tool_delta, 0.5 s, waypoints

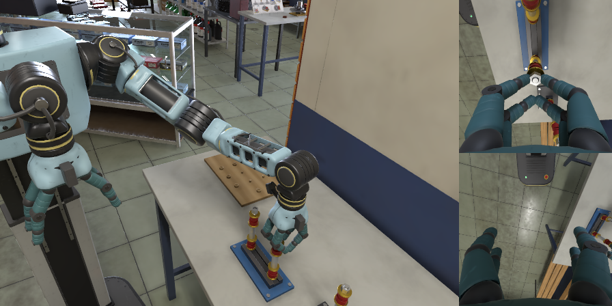R -252 410 406, 0 100 0, 74 0 67, 112, tips 19 -66 131, 19 66 131, -19 66 131, -19 -66 131. L 150 620 527, 0 100 0, 91 0 42, 12, tips 18 14 130, 19 -14 130, -19 -6 127, -19 6 128. Base. Camera 802, 2 57 82, 100 -3 0

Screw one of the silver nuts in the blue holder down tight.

R500500500 L501495500500500534507t500505500i500495500m500495500r500505500 B500500500
